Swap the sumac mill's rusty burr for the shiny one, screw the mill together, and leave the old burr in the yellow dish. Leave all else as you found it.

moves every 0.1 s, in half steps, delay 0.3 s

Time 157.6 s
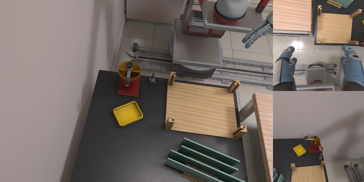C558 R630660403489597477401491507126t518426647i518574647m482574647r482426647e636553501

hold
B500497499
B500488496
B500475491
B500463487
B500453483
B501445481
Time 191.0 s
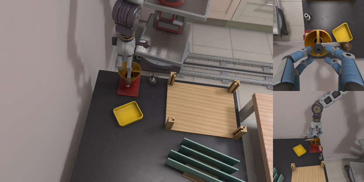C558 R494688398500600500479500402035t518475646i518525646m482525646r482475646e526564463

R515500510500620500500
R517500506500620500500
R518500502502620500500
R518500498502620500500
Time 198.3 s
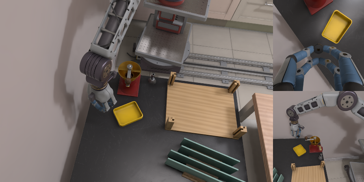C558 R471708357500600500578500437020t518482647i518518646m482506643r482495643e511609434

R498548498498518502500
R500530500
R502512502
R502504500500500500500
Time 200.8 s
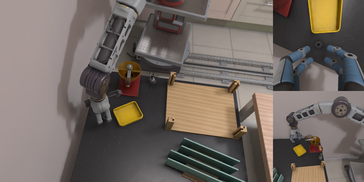C558 R470717355500600501537501407045t518470647i518530646m482525646r482475646e509619431

R545404549504530499500
R552412556504530499500
R561428565504528499500
R565452568504526501500
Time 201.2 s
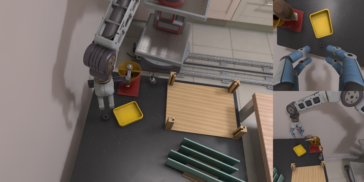C558 R476695362500600503515503401044t518470647i518530646m482529647r482471646e514599437

R551498552504520501500
R529538533504514499500
R512546515
R504532503
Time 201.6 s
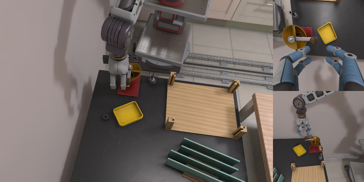C558 R490682375500600505495505400044t518470647i518530646m482529647r482471646e523578449

R500518500
hold
hold
hold
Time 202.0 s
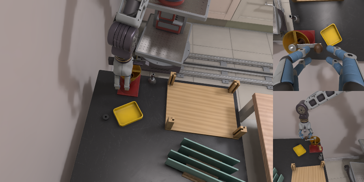C558 R492690378501600506490506401044t518470647i518530646m482529647r482471646e524577449

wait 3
Rt500504500i500497500m500496500r500502501
Rt500507500i500494500m500493500r500506501
Rt500510500i500490500m500489500r500509500
Rt500511500i500489500m500488500r500511500
Rt500511500i500489500m500488500r500512500
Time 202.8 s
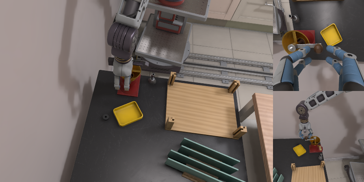C558 R492690378501600506491506401041t518472647i518528646m482528647r482472646e524578448

Rt500505500i500490500m500494500r500507500
Rt500499500i500501500m500495500r500505500
Rt500507497i500492497m500493497r500506497
Rt500517493i500479491m500481491r500519491
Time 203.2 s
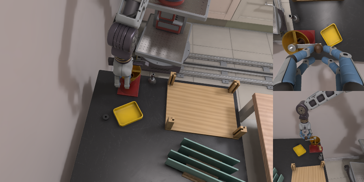C558 R492690378501600506491506401021t518482647i518519647m482515647r482484647e524578448

Rt500526488i500467483m500471483r500529484
R500498500496500501500t500527487i500464481m500473483r500527484
R500492502492500501500
R500480502490500501500i500465481
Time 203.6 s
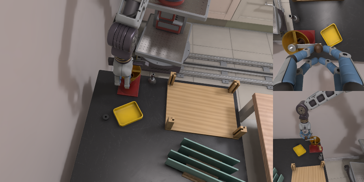C558 R492690378501600506491506401019t518483647i518518647m482505643r482493643e524578448

R500468502t500520491i500472487m500483491r500517491
R500454500496500501500t500514495i500481493m500492497r500508497
R498448500t500513495i500482493m500493497r500507497
R480446501500502500500
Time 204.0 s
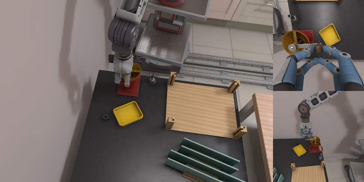C558 R492687378500600501491501400018t518484647i518518646m482504643r482494643e524575451

R452456500502506500500i500482493m500492496
R432490503500508500500
R428540503500508500500
R436578502500508500500
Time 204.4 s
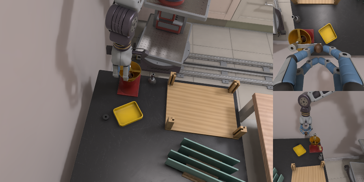C558 R489676378500600500490500401019t518483647i518518647m482505644r482494644e525571455

R448596503
R462602501500502500500t500515494i500480492m500490495r500509495
R472606502t500518493i500477490m500487493r500513494
R480606501t500515494i500480492m500490495r500509496
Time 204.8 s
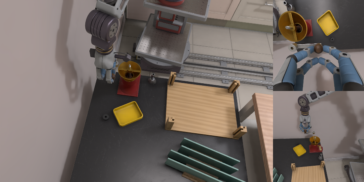C558 R475686379500600500484500401019t518483647i518518647m482505644r482494644e517577453

R486604500t501517493i500477490m500487493r500513494
R492596501t501520491i500473488m500484491r500516492
R496580501500498500500t500522490i500470485m500481489r500519489
R500558500t500524488i500467483m500478487r500522487
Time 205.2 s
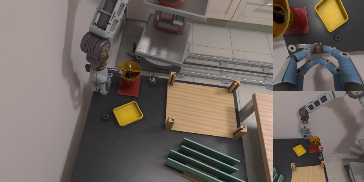C558 R470706380500600500483500401019t518483647i518518647m482505644r482494643e509589446

R500540500t500518492i500475489m500486492r500514493
R500520500t500513495i500482493m500492496r500507497
R500508500
Rt500514494i500480492m500490495r500509496
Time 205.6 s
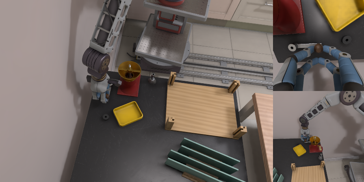C558 R469725380500600500484501401018t518484647i518518647m482505643r482494643e506600441

Rt500517493i500477490m500487493r500513493
Rt500519491i500473487m500484491r500516491
R500502500t500510496i500486495m500492496r500508496
Rt500499500i500500501m500500501r500500501
R500502500500498500500i500501500m500501500r500499500
Rt500499500i500501500m500501500r500499500
Ri500501500r500499500
R500502500500498502500t500499500i500501500m500501500r500499500
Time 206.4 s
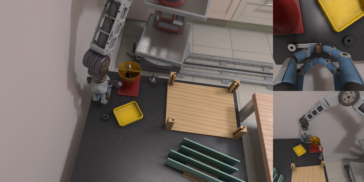C558 R469727379500600500484500401020t518483647i518518647m482505644r482493644e506602440

R500492500t500495500i500505500m500505500r500495500
R500476500t500493499i500507499m500513501r500489501
R500460500t500496499i500505499m500513502r500488502
R502452502500502500500t500499500i500501500m500511502r500490502
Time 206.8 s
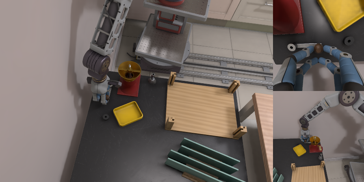C558 R468727379500600500486500401023t518481647i518520647m482507644r482492644e506602440

R507438505500504500500t500502500i500498500
R515418510500504500500m500503501r500497501
R528404516t500501500i500498500r500498501
R544402526
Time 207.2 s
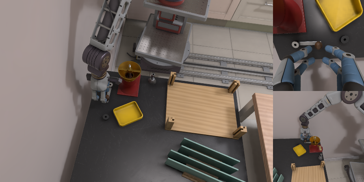C558 R468721380500600500486500401034t518475646i518526646m482518645r482482645e507597442

R557406535m500501500
R566412542500498498500
R575426547502496498500
R583440551502496500500
